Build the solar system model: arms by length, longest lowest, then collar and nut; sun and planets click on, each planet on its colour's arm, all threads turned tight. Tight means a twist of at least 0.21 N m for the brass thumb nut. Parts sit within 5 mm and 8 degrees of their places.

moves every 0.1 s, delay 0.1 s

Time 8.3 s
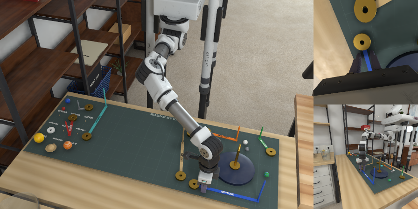C542 R548771430499600499528501596025e494680496

hold
R500500500500500500500
hold
hold
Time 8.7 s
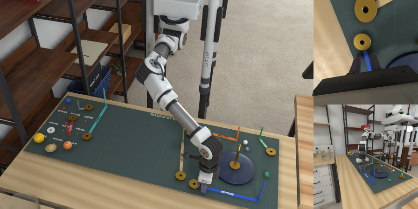C542 R548771430499600499527501596025e494680496

hold
hold
hold
R500497500
R500493500
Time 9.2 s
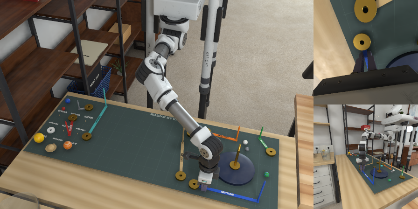C542 R548770430500600499528501596011e494680496

R500484500
R501474501
R504459503500499500500
R508448505500498500500
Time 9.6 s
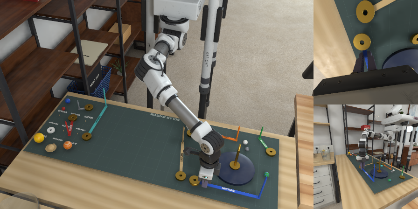C542 R549763430500600499527501596011e493676497

R516440509500495500500
R525439514501493500500
R536444520501491500500
R543452524500489501500
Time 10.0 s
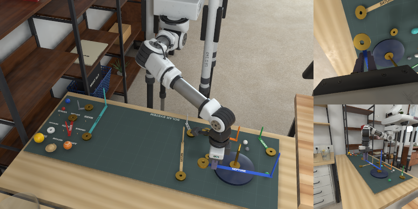C542 R556738435500600499520501598011e494664500

R549463527500486501500e518491499
R552473529500485500500e520499495
R550485528501486500500
R546494526500488500500
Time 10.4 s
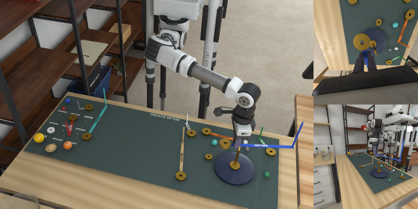C542 R577724446499600499501501600011e502658500

R536502520500491500500
R525506513500494500500
R513508507500496500500
R506507503
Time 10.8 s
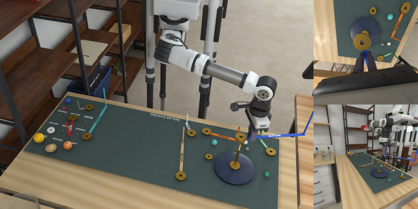C542 R590725454499600499489501599011e511658499

hold
hold
hold
R499504500501500500500
R499510500
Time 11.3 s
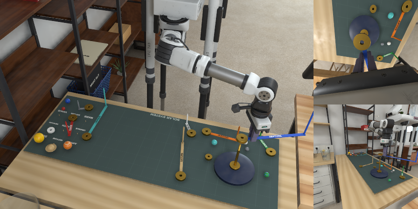C542 R591726454499600499488501599011e511659498

R500513500
R500512500
R500510500
R500509500
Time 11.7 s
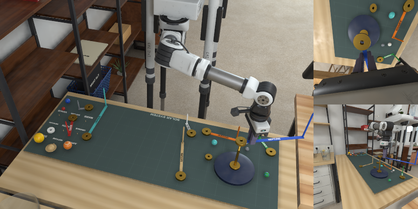C542 R591731454499600500487500599011e511661497

R500510500
R500512500
R500513500
R500512500
